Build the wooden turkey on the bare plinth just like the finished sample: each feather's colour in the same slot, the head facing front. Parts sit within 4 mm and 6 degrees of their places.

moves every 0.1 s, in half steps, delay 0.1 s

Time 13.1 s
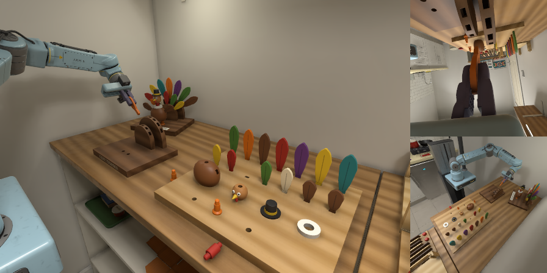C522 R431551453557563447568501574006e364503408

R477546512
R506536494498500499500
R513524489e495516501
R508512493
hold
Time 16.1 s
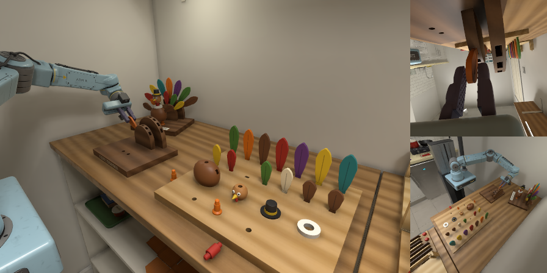C522 R430565452559558443569502573016e363515411

R516464493502500501503
R550468469504500505503
R569474452508500509500
R578480443512500511500
R581484443513500514500e520444489
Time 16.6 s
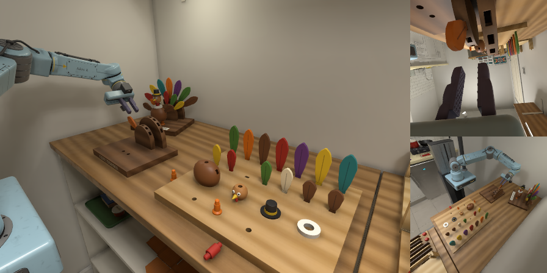C522 R435556450557561445569502573019e365505409

R584488442513500514500
R585490440513498514500
R583492439514498515500
R582494441514500515500
R583496439513500514500
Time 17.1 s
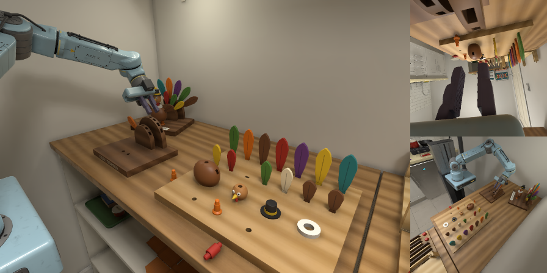C522 R460552432547575455568502573019e374490406

R582496441513500514500
R582496441514500512500
R586498438514500512500
R583498439513498514500
R583500439514498515500
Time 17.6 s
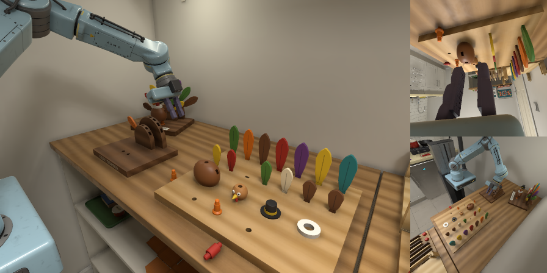C522 R483552416537586465568501573019e395477402

R583500439514500515500
R582502441513500514500
R581502443513500514500
R583502439514500515500e594492459
R583504439514498515500e594498457
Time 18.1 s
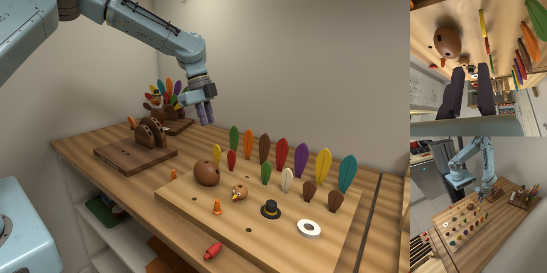C522 R505552399524594476567501574019e421469392

R583506439514498512500e597502452
R583508439514500512500
R580510440513500514500
R583512439513500514500
R583514439513500514500
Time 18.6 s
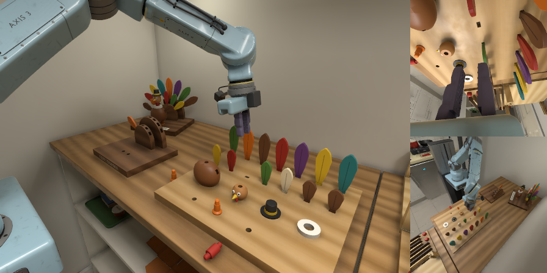C522 R526554384512599488567501574019e448471379

R578522443513498514500
R575534446510498510500
R559540458506500506500
R531540478503500502500
R511534493
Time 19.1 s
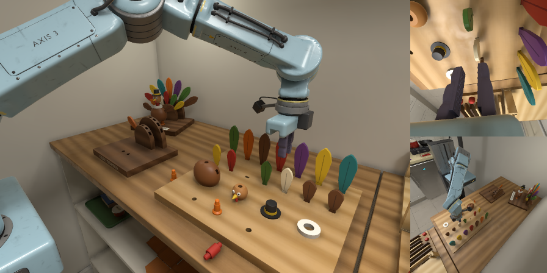C522 R548561368499600499566501575019e471484364

R504522498
R500508500
hold
R500500500
hold
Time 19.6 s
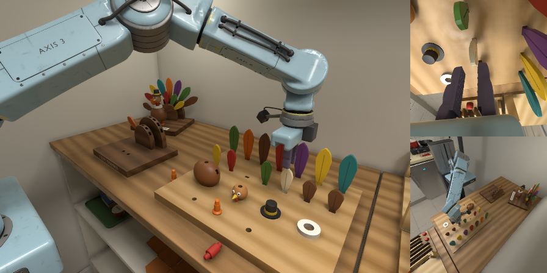C522 R550566367499600500566501575019e473487363

hold
R500510500
R500522500
R498538499499502502500
R498544496
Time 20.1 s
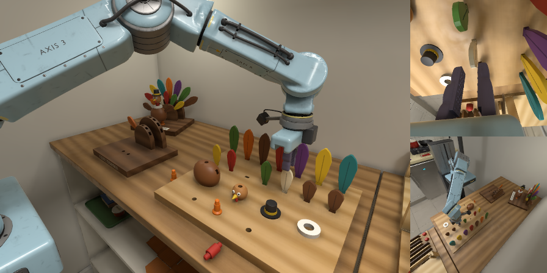C522 R550569367500600499566501575019e474488363

R498540496
R496530495
R497518498
R498508499
R500504500
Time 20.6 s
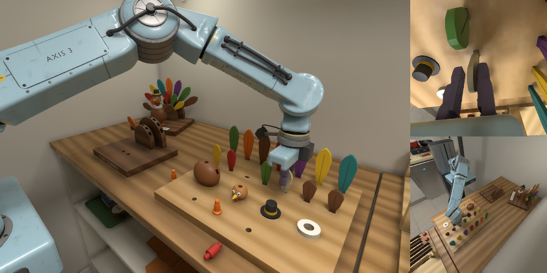C522 R549578366499600499567502574019e475492364

hold
R500500500500500500481
hold
hold
hold
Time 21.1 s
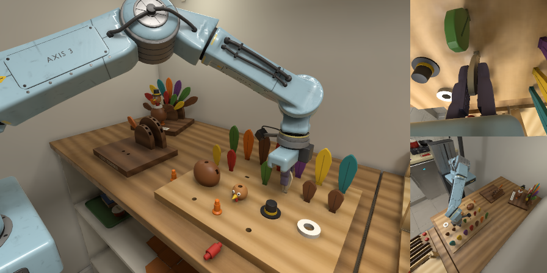C522 R549579366499600499567501574007e475492364

hold
hold
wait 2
R500486500
R500468500
R497442501
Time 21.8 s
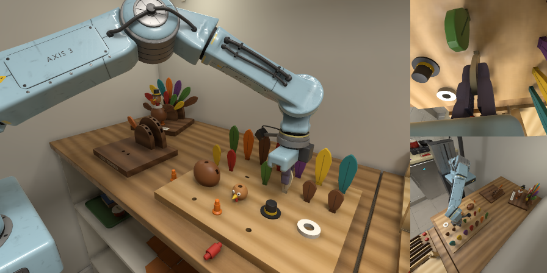C522 R549578366499600499567501574006e475492364

R493422505
R475414516498500496500
R456418528496500495500e440440528
R439430543494500494500
R426450552492500493500
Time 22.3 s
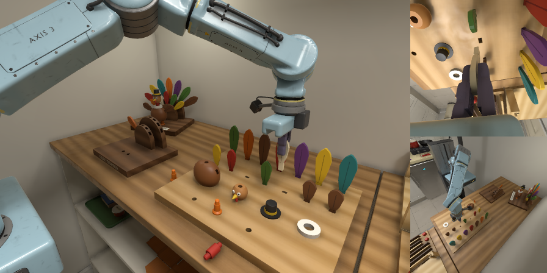C522 R544558369501600498567501574006e466479366

R420466556492500493500
R418474559493500492500
R417480561495500493500
R415484560494500494500
R414488562492500493500
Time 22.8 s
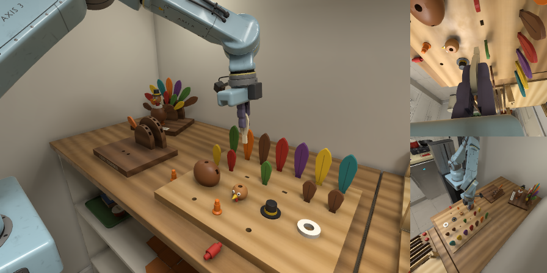C522 R522548384509599492567500574006e443466377

R417490561492500493500
R417492561492502493500
R417494561492502493500
R414494562494500494500
R415494560494500494500e418504527
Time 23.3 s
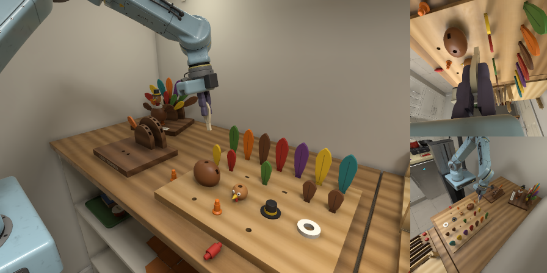C522 R499545401516598485567501574006e420461385

R414496562493500492500
R416498563493500492500
R414500562492500493500
R414500562492500493500
R416500563492500493500
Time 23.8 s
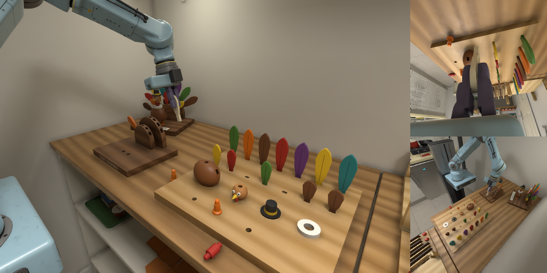C522 R475544418522595478567501574006e398464392

R417500561494500494500
R414502562495500493500
R414506562493500492500
R415508560492500493500
R418512559494500494500
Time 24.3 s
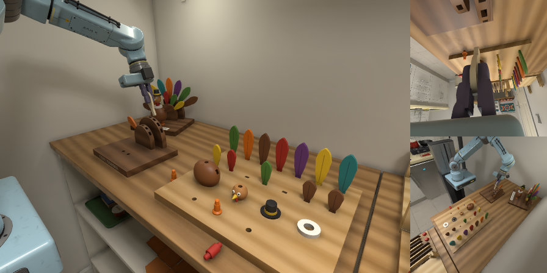C522 R452544435529592472568501574006e380471396

R426522552496500495500
R436532544498500496500
R466536524
R491536504498500499500
R505528496
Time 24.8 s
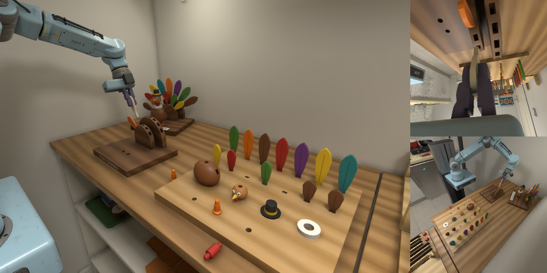C522 R434551448533589469568500574006e371480400

R505516496
hold
hold
R500500500
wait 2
R501506498
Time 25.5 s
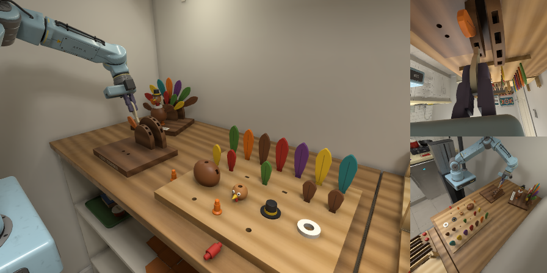C522 R435555447533589468568501574006e371482401

R503514495501502498500
R506516494
R507516495
R508518493499500502500
R508520493
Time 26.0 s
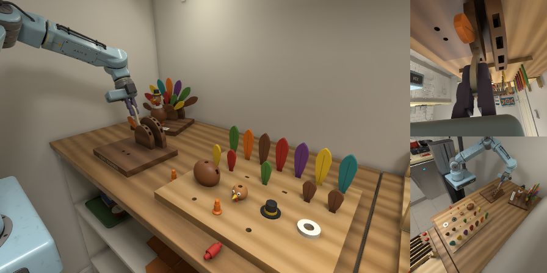C522 R436559446533589468568500573006e370484402

R507516495499502502500
R504510498
hold
hold
R501502498500500500510
hold
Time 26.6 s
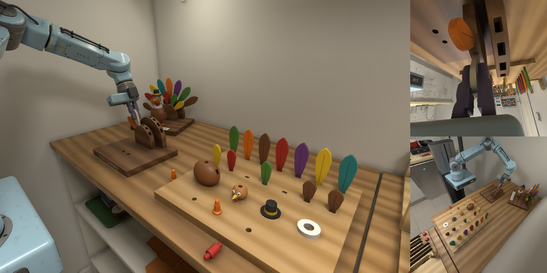C522 R437561445532589467569501572006e372485403

R500502500
hold
R498494503
R497482510
R491466516
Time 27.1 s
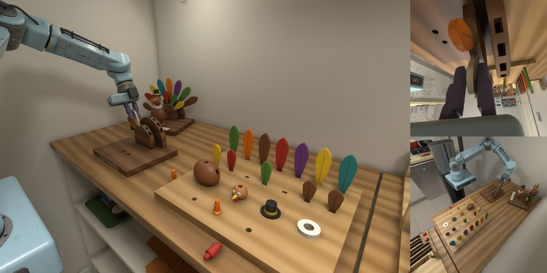C522 R437561445532589467569502572016e372485403

R483448518
R490446513502498504503
R514464499505498507500
R543482481510500510500e529470489
R568494465513500514500e544466488
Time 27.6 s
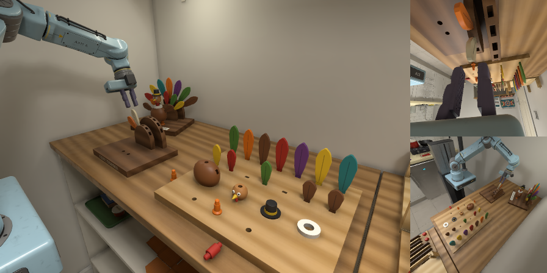C522 R436550448530590469568502573019e374479401

R581500459516498516500
R582502461516498516500
R563500469512500511500
R541500480506500506500
R522500490
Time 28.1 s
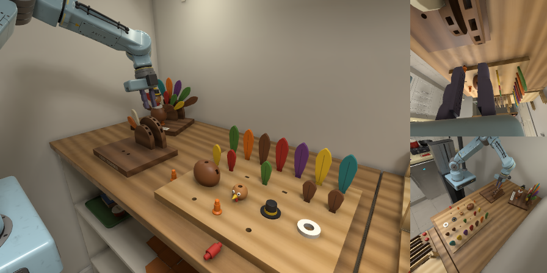C522 R455549438518597482568501573019e389470397

R506500497502500501500
hold
R500500500
hold
B500497500
B500487500
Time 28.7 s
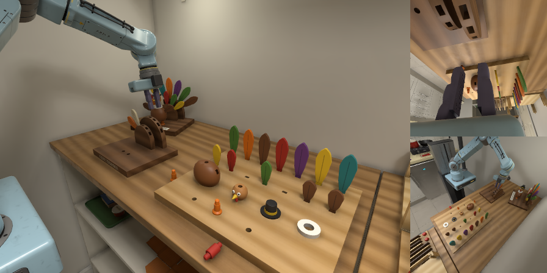C522 R458549437517597483568501574019e391470396

B500473500
B500460500
B500451500
B501444500
B501442500
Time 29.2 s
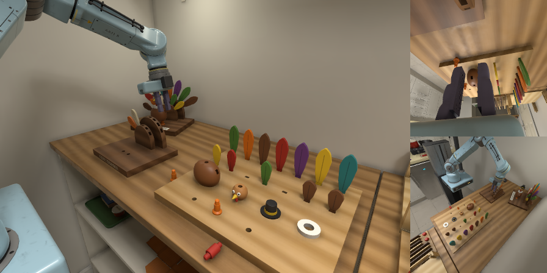C522 R470549426517597483568501574019e403470386

B500444500
B500450500
B500458500
B500468500
B500481500
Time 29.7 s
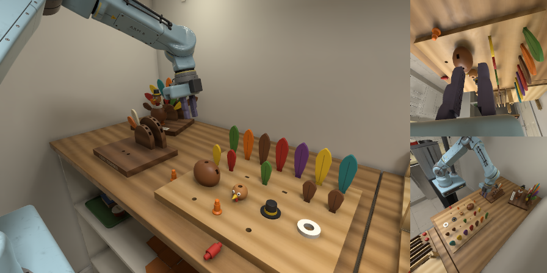C522 R491549408517597483568501574019e425470367

hold
hold
hold
hold
hold
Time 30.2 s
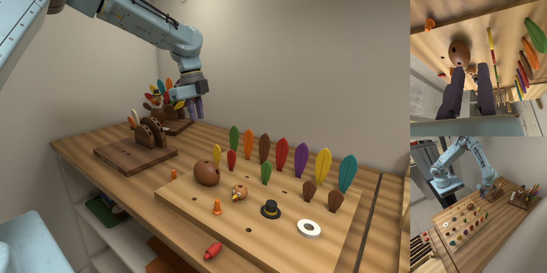C522 R496549404517597483568501574019e429470364

hold
R513500494502500501500
R531502486502500504500
R560502472507500508500
R578504464510498510500
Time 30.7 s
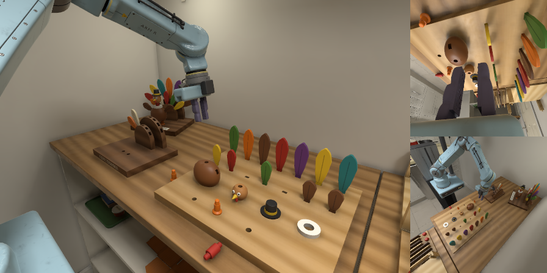C522 R500550402515598485568501574019e432469363

R586506459514498512500
R578514464514498512500
R552538477512500511500
R524560491510500510500
R508564498507500508500
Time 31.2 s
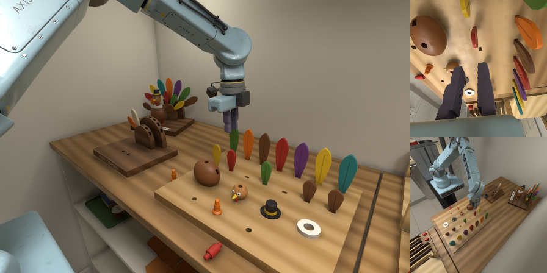C522 R519556393503600496567501574019e452467360

R503552499504500505500
R500534500503500502500
R498518499
R500506500
hold
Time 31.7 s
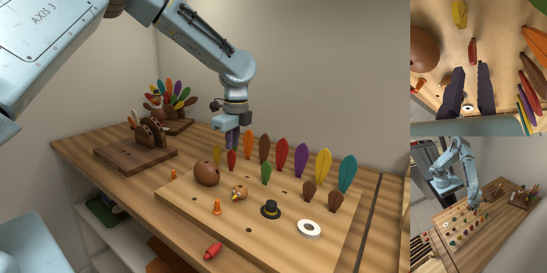C522 R520567393500600500567500574019e457472362

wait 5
R497508501
R497520501499500502500
R498536499
R498546496
R496540495
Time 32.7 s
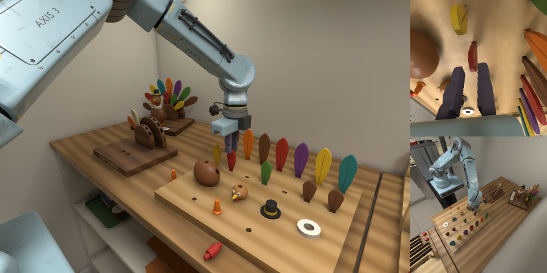C522 R519571393499600499567501574019e458474363

R497528494
R498518496
R500510500
hold
R500500500
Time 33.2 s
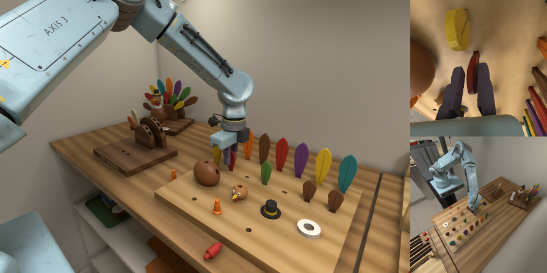C522 R518578392499600499567501574019e460477365

R500500500500500500481
hold
hold
hold
hold
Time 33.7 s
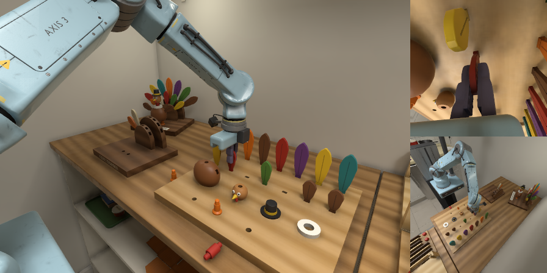C522 R519578392499600499567501574007e460477365

hold
hold
hold
R500486500
R500468500
R497442501
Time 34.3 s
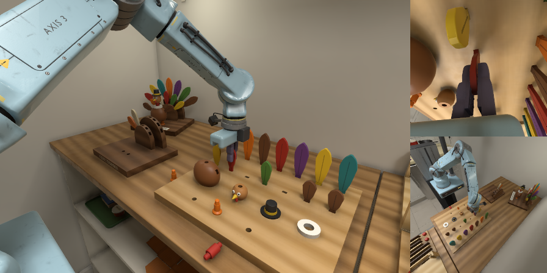C522 R519576392499600499567501574006e459477364

R495424501e474464481
R482412508
R465410521
R443428535
R428446546
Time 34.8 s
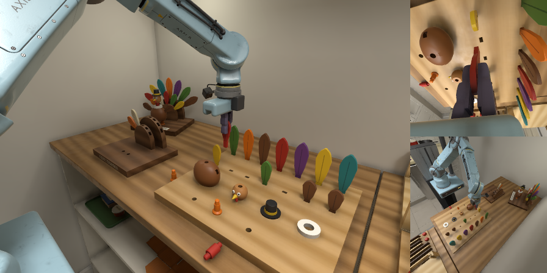C522 R513554395499600499567501574006e452467359

R418464550
R415476553500502500500
R408484556
R407490558
R411494555
